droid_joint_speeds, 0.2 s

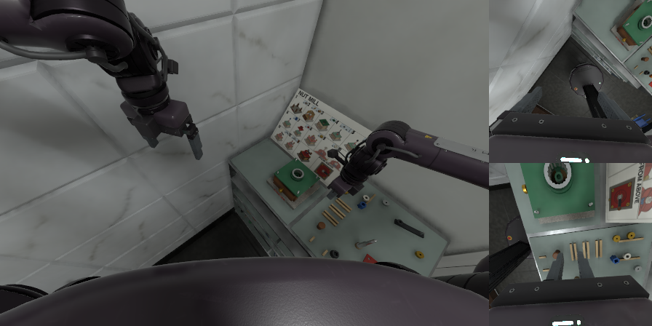R joints 87 76 -105 115 -74 -8 95, 379 -344 172, 0 0 -100, 54 -84 0, 26. L joints 150 35 -124 121 -71 43 148, 393 147 441, 0 0 -100, -34 -94 0, 110. Torso joints 885. Base. Camera 127 -6 745, 58 -2 -82, -4 -100 0

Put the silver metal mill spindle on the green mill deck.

[-0.15, 0.96, -0.03, 0.43, 0.13, -0.17, -0.59, 0.76, 0.00, 0.00, 0.00, 0.00, 0.00, 0.00, 0.00, 0.00, 0.000, 0.000, 0.000, 0.00]
